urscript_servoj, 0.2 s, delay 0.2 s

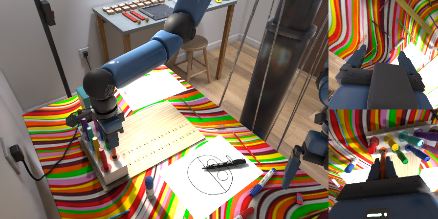R joints 0 38 54 -2 -93 -165, 643 -221 149, -3 -4 -100, -25 -97 5, 17. L joints 7 6 119 -3 -104 7, 507 281 248, 34 9 -94, 26 -97 0, 94. Torso joints 751. Base. Camera 905 205 711, -57 -47 -67, -64 77 0
servoj([-0.0079, 0.6576, 0.9397, -0.0427, -1.6248, -2.8786]) # right
rq_move(208) # right
servoj([0.1289, 0.0989, 2.0773, -0.0470, -1.8237, 0.1153]) # left
rq_move(0) # left
set_torso([0.751])
set_base([0.000, 0.000, 0.0000])

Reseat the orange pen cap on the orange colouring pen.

servoj([-0.0092, 0.6554, 0.9318, -0.0474, -1.6107, -2.8912]) # right
rq_move(254) # right
servoj([0.1287, 0.0988, 2.0759, -0.0473, -1.8225, 0.1155]) # left
set_base([0.000, 0.000, -0.0001])
